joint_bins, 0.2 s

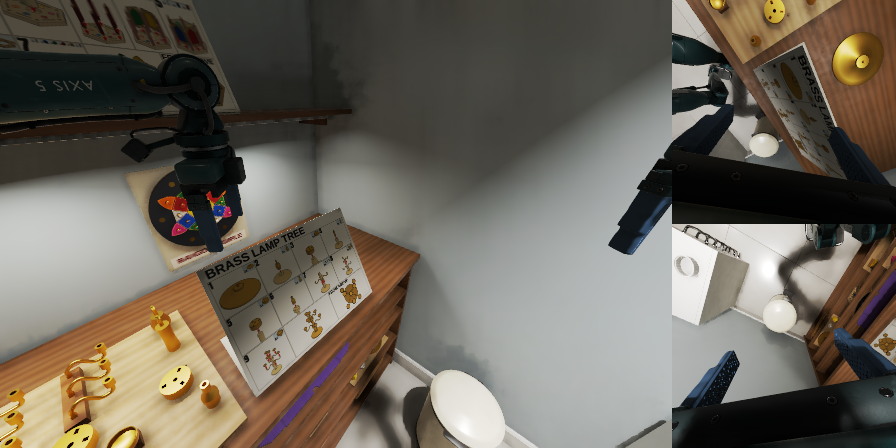R joints 157 70 -125 100 -64 115 -151, 349 -401 416, -2 0 -100, 0 100 0, 110. L joints 134 38 -117 92 -57 92 144, 460 198 372, 0 0 -100, 99 12 0, 110. Torso joints 411. Base. Head 1 29. Camera 120 1 565, 87 2 -49, 2 -100 0

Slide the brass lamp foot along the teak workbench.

129 128 128 129 128 128 128 255 129 128 128 129 128 128 128 255 128 154 110 130 128 128
